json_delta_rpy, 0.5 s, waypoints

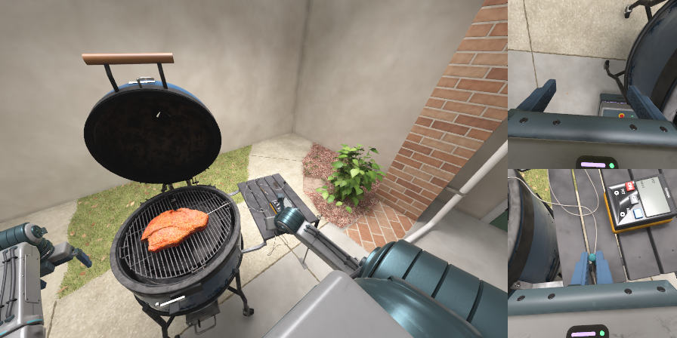R 466 -386 33, 57 -19 -80, -34 -94 -2, 10. L 713 335 19, 0 0 -100, 0 -100 0, 110. Camera 126 -50 656, 67 -46 -58, -56 -83 0

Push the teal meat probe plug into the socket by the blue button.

{"right": {"position": {"x": 4.8, "y": -8.3, "z": 34.0}, "rotation": {"roll": 0.2, "pitch": 1.2, "yaw": -1.0}, "grip": 0.00}, "left": {"rotation": {"roll": 0.0, "pitch": -0.1, "yaw": 0.0}}}
